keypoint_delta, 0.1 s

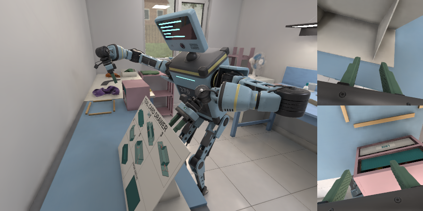R -320 262 1127, 28 95 10, -32 0 95, 80. L 63 364 613, -67 70 -23, -33 0 94, 40. Base. Camera 509, 0 38 92, 100 -1 0

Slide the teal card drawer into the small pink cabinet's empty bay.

R500500500 L493502500501500496498500505
